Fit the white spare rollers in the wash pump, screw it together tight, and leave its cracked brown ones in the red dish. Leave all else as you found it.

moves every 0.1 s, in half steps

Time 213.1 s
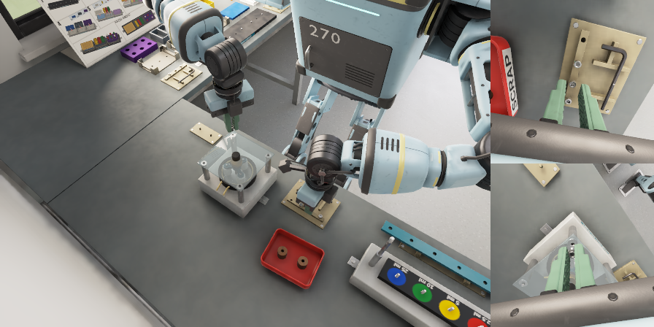C553 R486663402499600500592501540009e444595464 L539693355500600500561500579018e613622341

L501526502
L500514500
hold
L500500500
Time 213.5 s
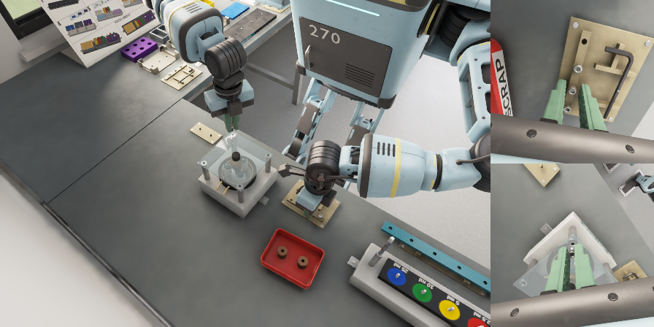C553 R486663402499600500592501540009e444595464 L539696355500600500561500579018e613624341

hold
L500500500500500500482
hold
hold
hold
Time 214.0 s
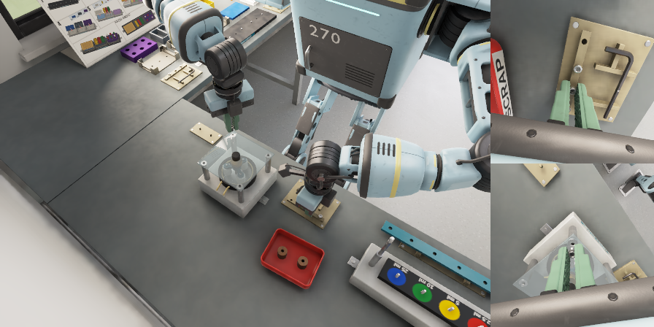C553 R486663402499600500592501540009e444595464 L539696355500600500561500579008e613624341

L500498500
L500490500
L500478500
L495462503500486500500
